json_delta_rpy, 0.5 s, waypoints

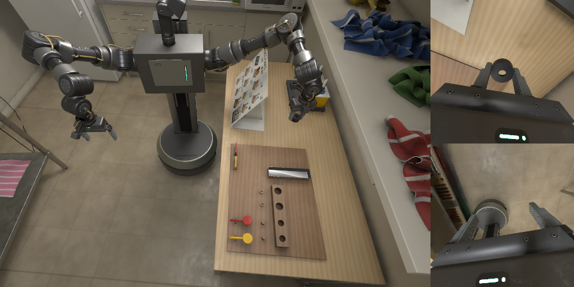R 511 -299 154, 0 0 -100, 0 -100 0, 110. L 401 635 135, 1 -1 -100, -10 99 -1, 45. Base. Camera 1076 177 949, -54 4 -84, 5 100 2

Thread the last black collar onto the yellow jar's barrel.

{"right": {"position": {"x": 0.4, "y": 0.0, "z": -0.8}}, "left": {"position": {"x": -90.9, "y": 88.7, "z": 44.0}, "rotation": {"roll": 0.6, "pitch": 0.1, "yaw": -0.3}, "grip": 0.33}}
